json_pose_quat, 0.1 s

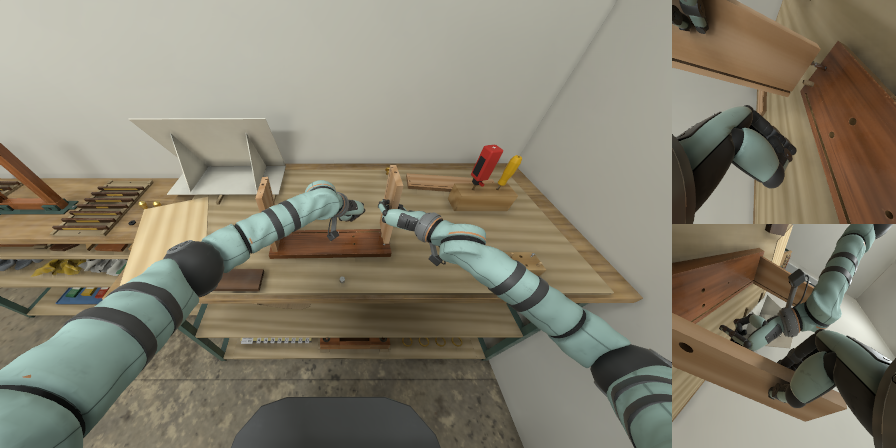R 558 -137 185, 96 5 -29, 0 99 17, 8, tips 7 21 104, 18 41 105, 4 43 105. L 627 -48 70, 39 8 -92, -39 92 -8, 0, tips 18 -37 68, 15 -40 105, 5 -36 62. Base. Head 0 42. Camera 117 -1 583, 69 0 -72, 0 -100 0
{"right": {"position": [0.558, -0.137, 0.185], "rotation": [0.593, 0.050, 0.801, 0.067], "gripper": 0.008, "thumb": [0.007, 0.021, 0.104], "index": [0.018, 0.041, 0.105], "middle": [0.004, 0.043, 0.105]}, "left": {"position": [0.627, -0.048, 0.070], "rotation": [0.204, -0.202, 0.958, 0.000], "gripper": 0.000, "thumb": [0.018, -0.037, 0.068], "index": [0.015, -0.040, 0.105], "middle": [0.005, -0.036, 0.062]}, "base": [0.000, 0.000, 0.000], "head": [-0.001, 0.732]}

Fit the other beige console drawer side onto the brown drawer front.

{"right": {"position": [0.558, -0.136, 0.183], "rotation": [0.593, 0.049, 0.801, 0.067], "gripper": 0.000, "thumb": [0.014, 0.051, 0.092], "index": [0.016, 0.022, 0.095], "middle": [0.004, 0.032, 0.097]}, "left": {"thumb": [0.017, -0.037, 0.068]}}
